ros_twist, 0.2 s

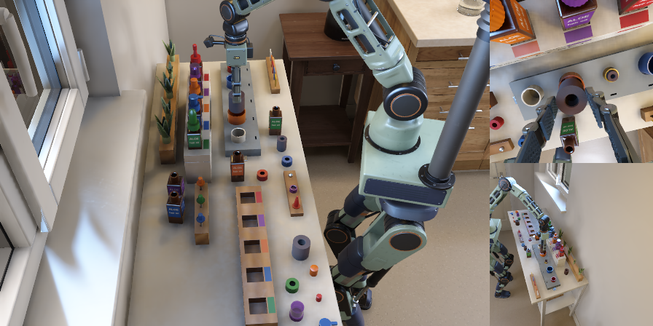R 510 -160 145, 0 0 -100, 29 -96 0, 51. Base. Camera 200 1086 1067, 16 -70 -69, -97 -22 0

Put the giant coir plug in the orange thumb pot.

twist: {linear: {x: 0.000, y: -0.001, z: -0.002}, angular: {x: 0.00, y: 0.00, z: 0.00}}
gripper: {position: 0.047}
cmd_vel: {linear: {x: 0.000, y: 0.000}, angular: {z: 0.00}}
